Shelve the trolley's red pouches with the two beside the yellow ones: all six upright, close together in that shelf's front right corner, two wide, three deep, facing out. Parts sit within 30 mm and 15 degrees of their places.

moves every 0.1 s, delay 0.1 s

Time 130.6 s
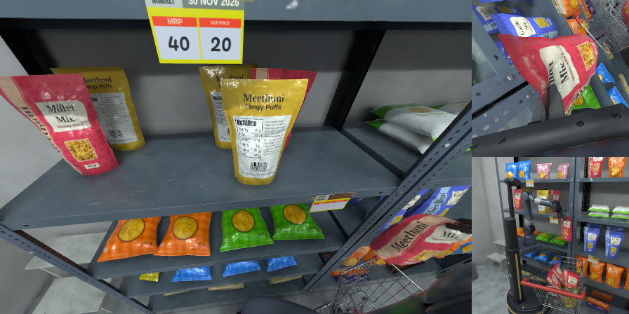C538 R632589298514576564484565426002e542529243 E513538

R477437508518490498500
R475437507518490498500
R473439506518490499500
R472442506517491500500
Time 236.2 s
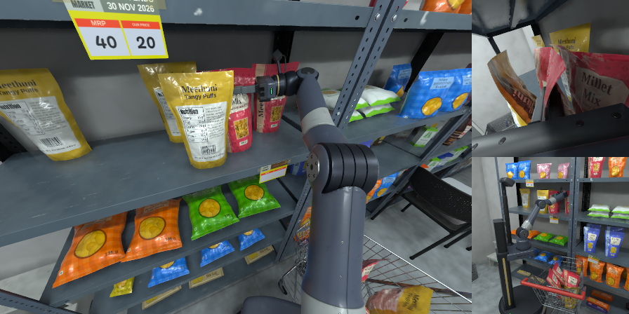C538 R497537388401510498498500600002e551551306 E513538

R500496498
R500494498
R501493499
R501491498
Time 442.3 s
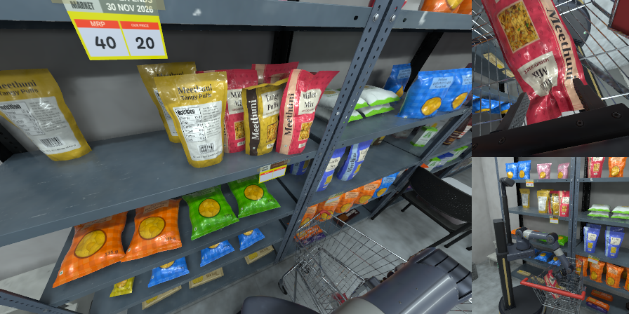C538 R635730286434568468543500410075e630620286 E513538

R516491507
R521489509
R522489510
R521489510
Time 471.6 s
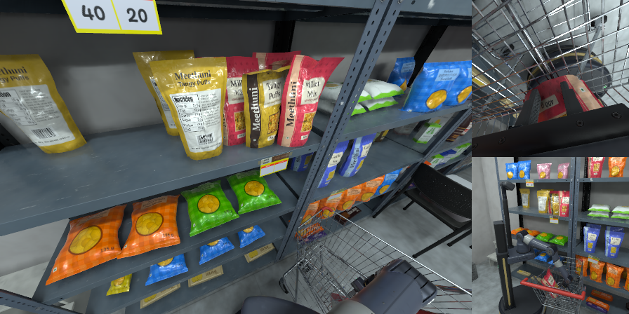C537 R642765294460590482540500409036e623642285 E513538

R495503495
R495503495
R495503495
R494502494
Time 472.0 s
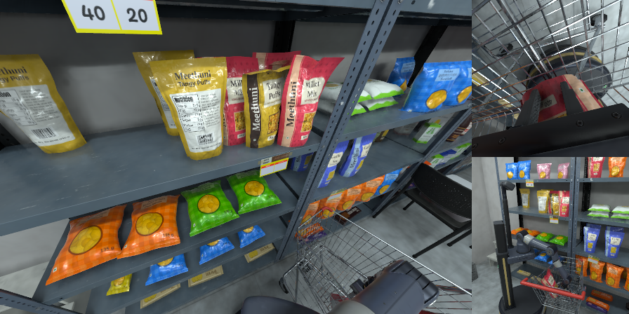C537 R641766292460590483540500408036e623641284 E513538

R494502494
R496502496
hold
hold
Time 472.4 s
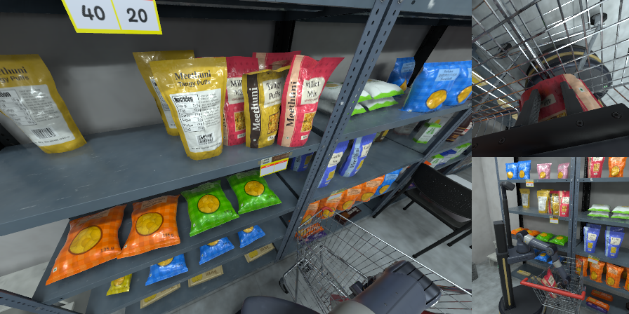C537 R639767290460590483540500408036e624641284 E513538

hold
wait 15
R507495504
R516488510
R520481515
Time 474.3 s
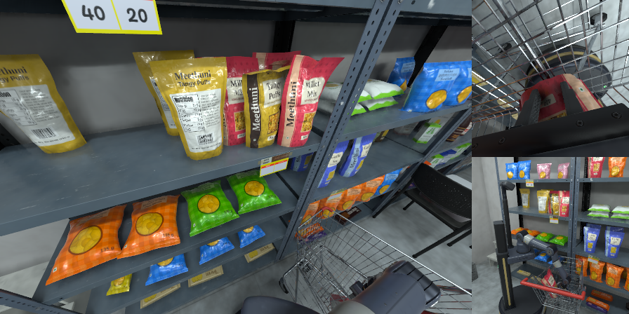C537 R641766291460590483540500408036e624641284 E513538

R518475518500499500540
R511466520499495500540
R504459521498490501540
R495459517497482502540
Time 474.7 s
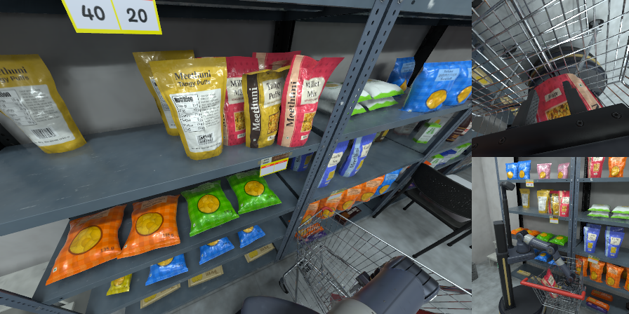C537 R648755298460590481543500410047e623637287 E513538

R488462512497476502540
R484467508497473503540
R482472505496472503532
R481476504496472503500
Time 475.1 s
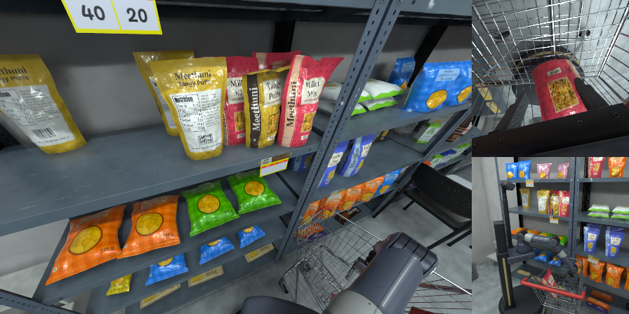C537 R643738305468587462574498433088e618618300 E513538

R481477503496473503500
R480478502496473504500
R480480502496473504500
R480480501496473504500
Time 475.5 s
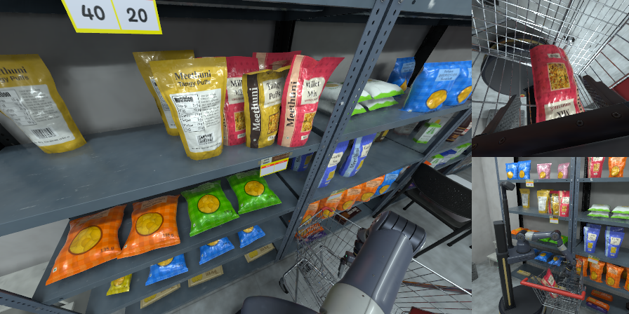C537 R635728306483583447595500469106e610606309 E513538

R480481501497473503500
R481482502497474503500
R483483502496475504500
R486487502497480503500
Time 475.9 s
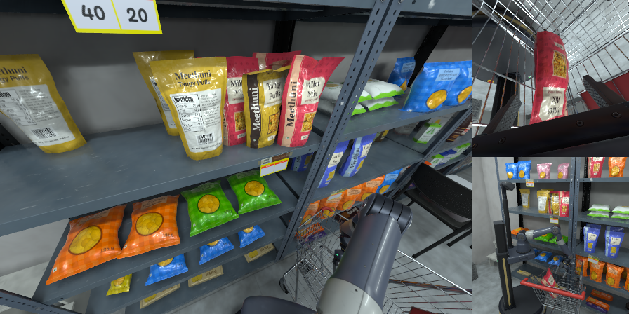C537 R627720307502580440599504509106e600596316 E513538

R490490502498486502500
R495494500499492501500
hold
hold
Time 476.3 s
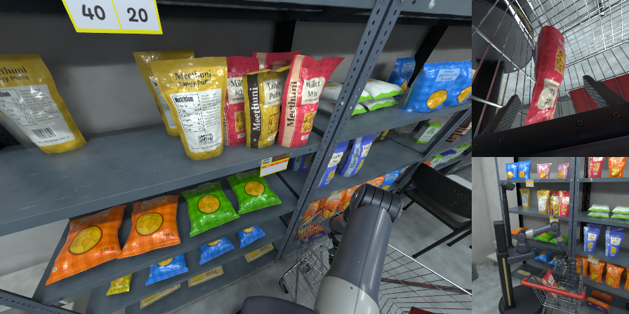C537 R623717308512579439596507527106e596592318 E513538

hold
hold
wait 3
R500501498499500500500
R501502497497501499500
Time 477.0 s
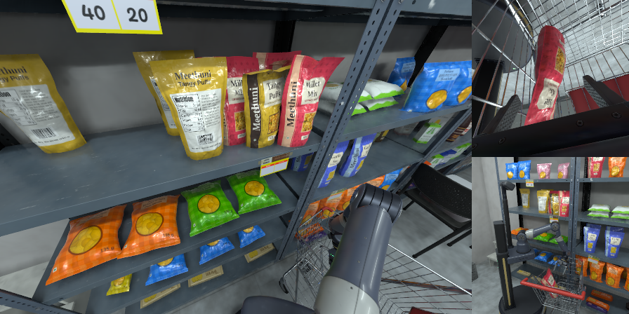C537 R623717308511579439596507527106e596592318 E513538

R501503496496501498500
R500503495496500498500
R500503495496500498500
R500503495496500497500
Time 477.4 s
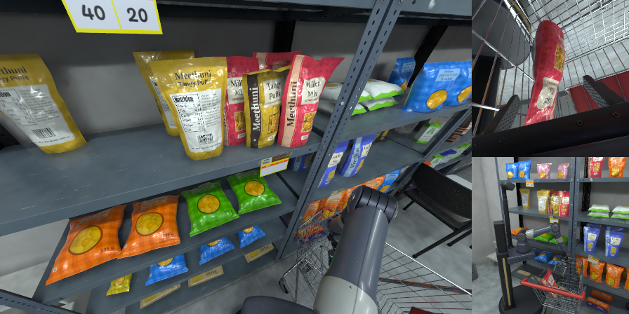C537 R624719306513574434596506526106e596597319 E513538

R501503495496500497500
R501503495496501498500
R501503495496501498500
R501503495496500498500
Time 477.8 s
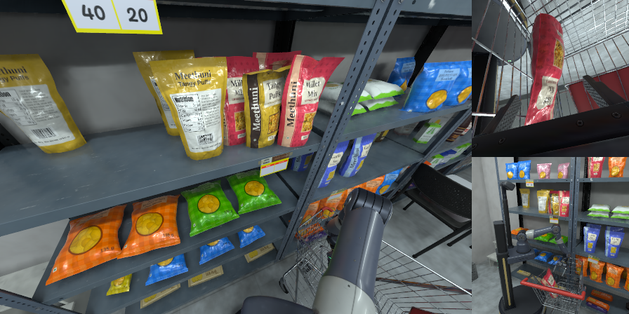C537 R624720304515570430597505525106e596600320 E513538

R500503495496500498500
R500504495496500498500
R501503496496500498500
R501503495495501498500
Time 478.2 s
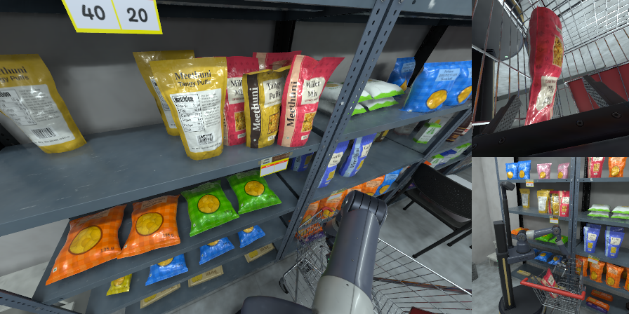C537 R624722302517564425597503525106e596605321 E513538

R500503495495501497500
R500503495496500498500
R501503495498500499500
R502502495498500499500
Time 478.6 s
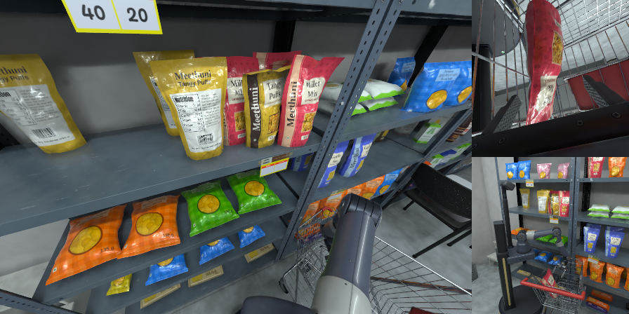C537 R625723300518559421597502524106e596609322 E513538

R501502495498500499500
R501503494498500499500
R502502494
R502501495
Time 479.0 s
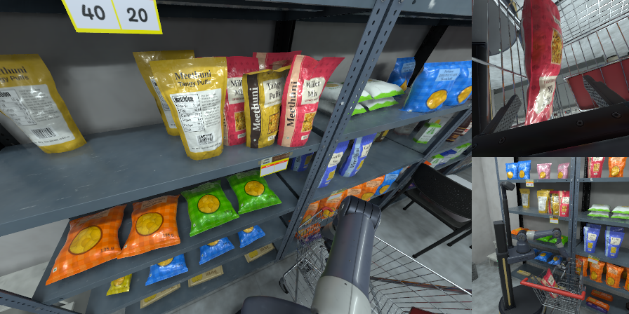C537 R625725298519557420597502524106e597611322 E513538

R501501495
R501502494
R502502494
R502502495
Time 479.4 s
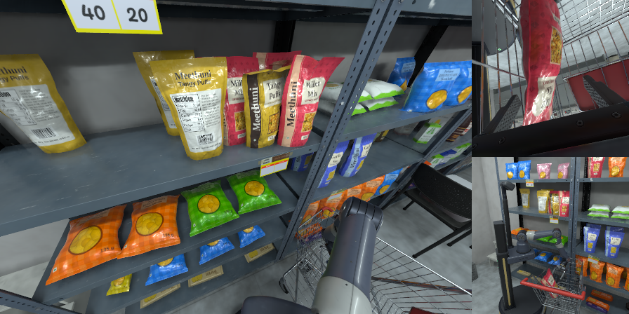C537 R626726296518557420597502523106e598612321 E513538

R502502495
R502502495
R502502495
R501503495
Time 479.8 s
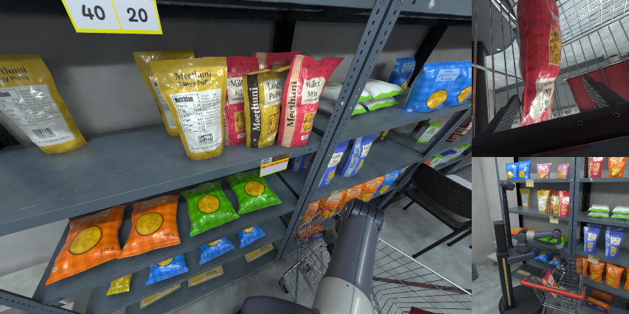C537 R627727294519557420597502524106e599613320 E513538

R501503495
R502503495
R502503496
R502503496
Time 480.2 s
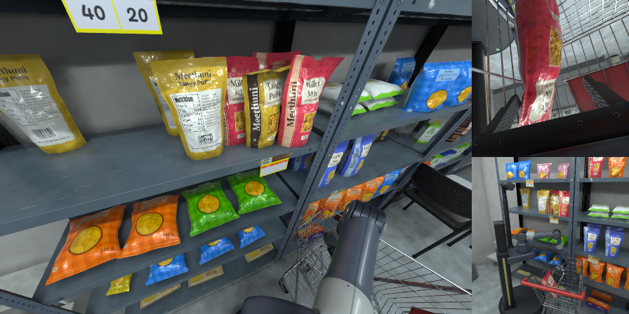C537 R628728292518557420597502523106e600614319 E513538

R502502497
hold
hold
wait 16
R504499503500500499500
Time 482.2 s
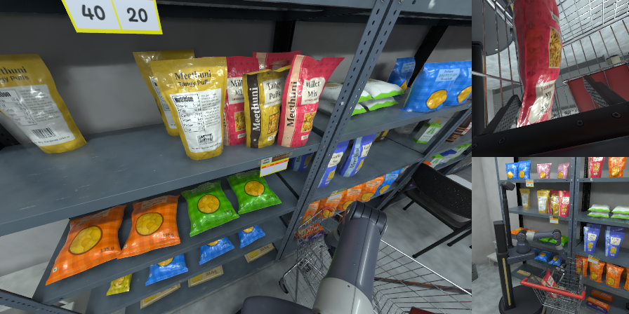C537 R629729291518557420597502523106e601615319 E513538

R507499507
R505498511
R501498513501500500500
R498497514
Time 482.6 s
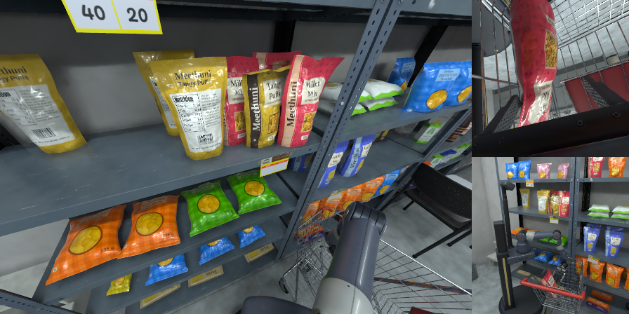C537 R630728294519556419597501523106e601616319 E513538

R496497514501500500500
R495496516
R496494517502500501500
R497488521506500503500
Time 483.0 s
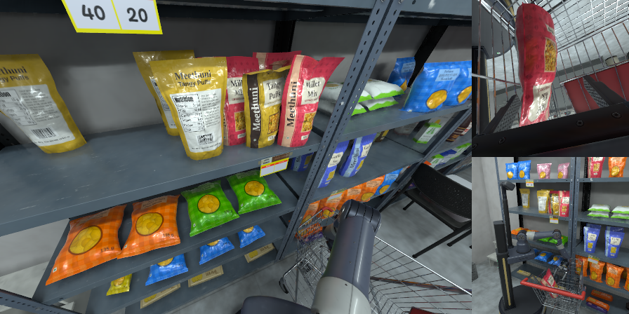C537 R629727301519557420597501523106e598615321 E513538

R499481524509502505494
R500477520510506506500
R502476513509512505500
R503479499507519503500
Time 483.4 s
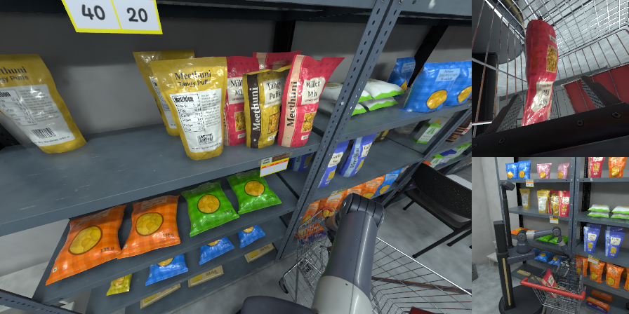C537 R629720311512567427598505520100e597606321 E513538

R503482487505524502500
R504485480503526500500
R504487476501527500500
R504489474500527500500
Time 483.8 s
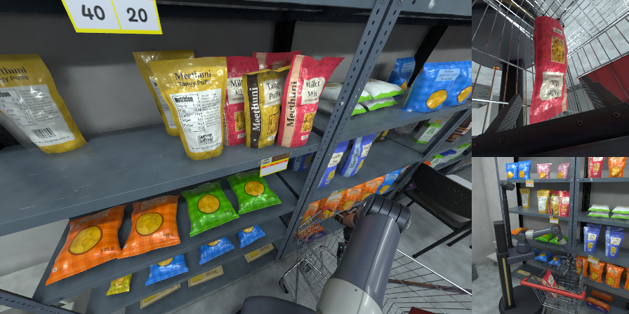C537 R630712307487573433599506487100e605599312 E513538

R505491473499526499500
R505491472498526499500
R505491471498526499500
R506492470498527499500
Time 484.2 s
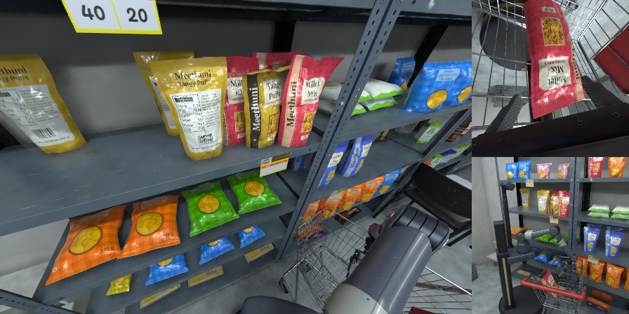C537 R633707294459572445583505445100e616596297 E513538

R506493471498527499500
R506493473498525500500
R506493475498523500500
R505494479498519499500
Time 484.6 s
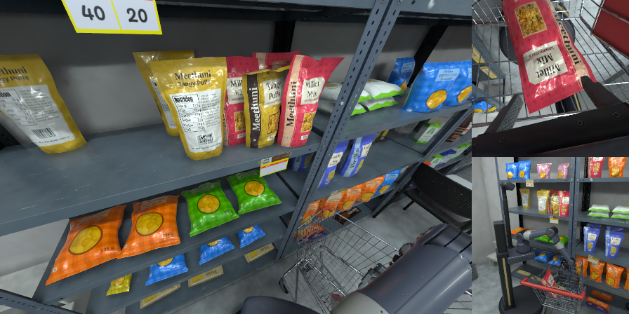C537 R635705284443572460559502419100e622595286 E513538

R503496485498514499500
R501498492499508500500
hold
hold
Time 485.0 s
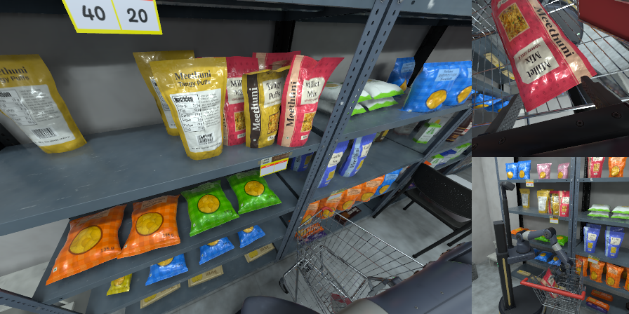C537 R637703277435571472540500408100e625594277 E513538

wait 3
R499499500
hold
hold
R499500500
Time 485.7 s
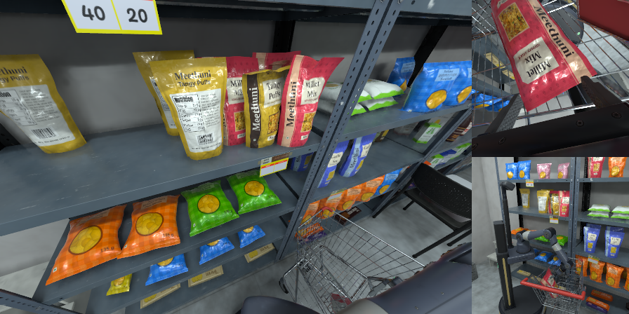C537 R637703277435571472540500408100e625594277 E513538

hold
R498501500
R496510498504499503500
R494521496508498505500
R493527494510498507500
R493527494510499507500
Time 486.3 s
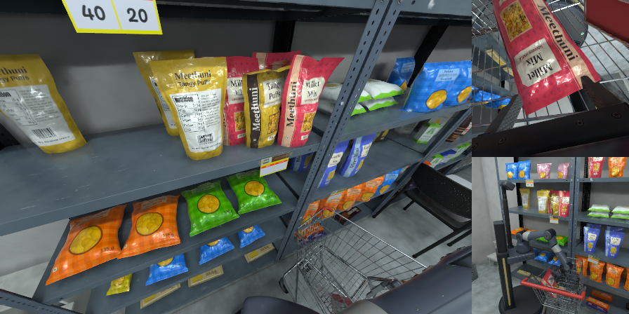C537 R635708276433570475541507409100e627598276 E513538

R491524494508499505500
R488519494506499503500
R487513494
R488508494
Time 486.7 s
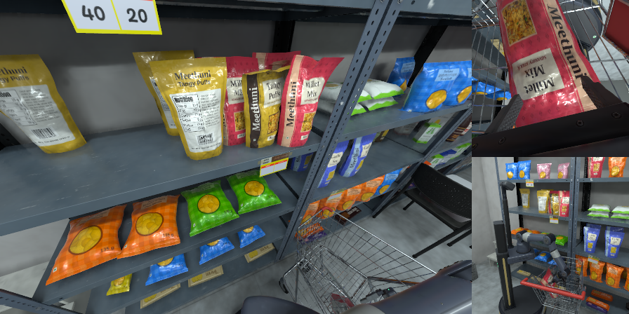C537 R631718274428567483541522412100e629608272 E513538

R493503496
R497500499
hold
hold
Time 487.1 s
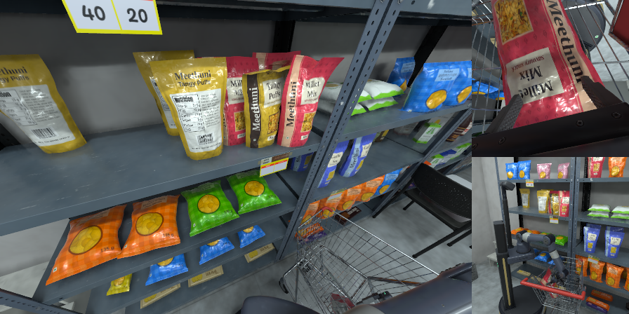C537 R628721272428567483541522412100e630608272 E513538

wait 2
R498500499
R496501498
R494502497
R494502497
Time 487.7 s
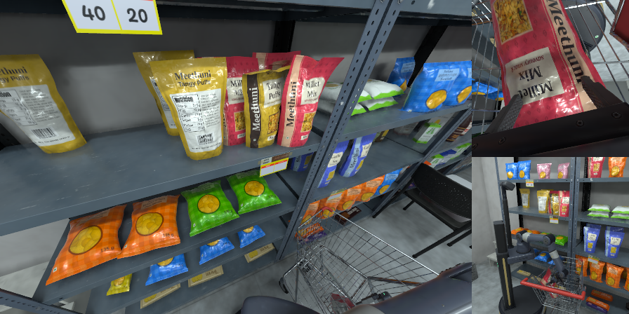C537 R627721272428567483541522412100e630608272 E513538

R494501498
R495501498
R494501497
R494502497
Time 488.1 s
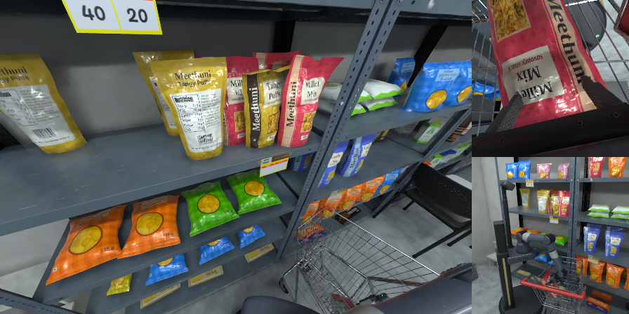C537 R625722271428567483541522412100e630607271 E513538

R494502498
R494502498
R494502497
R493502497500500500503
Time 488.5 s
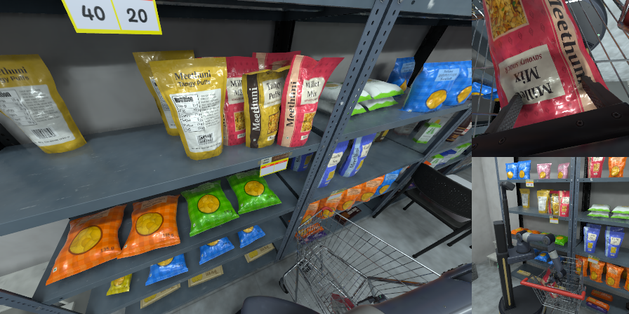C537 R623723270428567483541522412100e630607271 E513538

R493502497500500500503
R500499500
R501498501500500500497
hold
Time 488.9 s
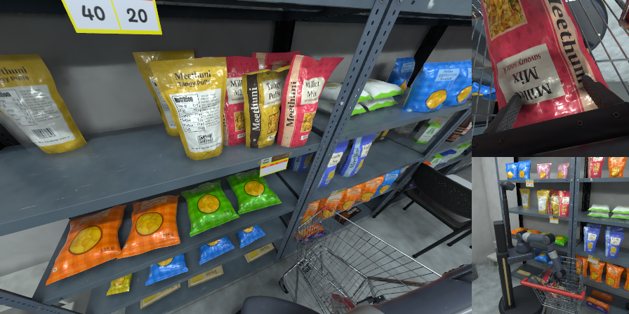C537 R623723270428567483541522411100e630607271 E513538

R499500499
hold
hold
R499499500500499500490
R499499500500499501490
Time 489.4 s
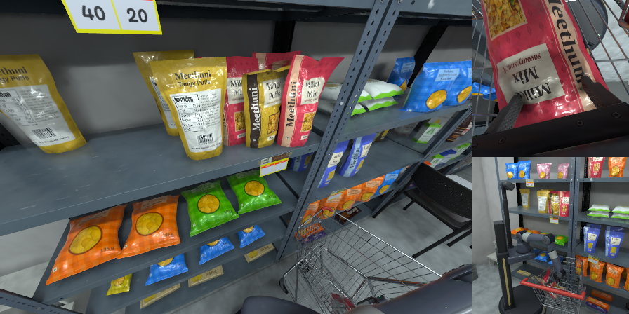C537 R623723270428567483541522411096e630607271 E513538

R499500500500500501490
R499500499500500500490
R499499499500500500490
R499499500500500500490
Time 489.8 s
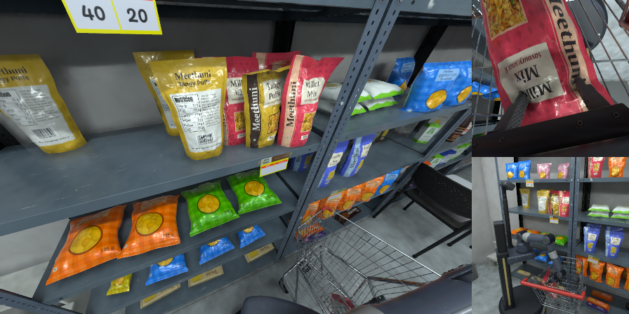C537 R623723270427567483541522412077e630607271 E513538

R499500500500500500490
R498500500500500500490
R498500499500500500490
R499500499500500500490
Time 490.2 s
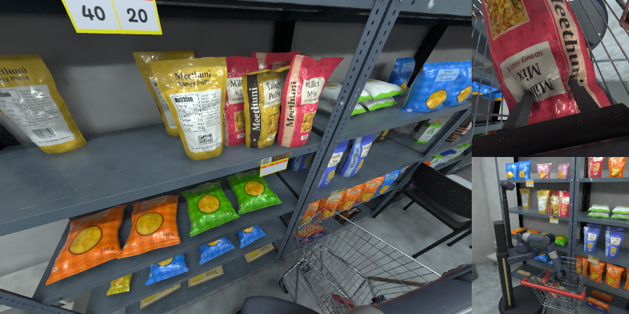C537 R622723270427567483541522412055e630607271 E513538

R499500500500500500490
R499499500500500500490
R499499499500500500490
R499500499500500500490
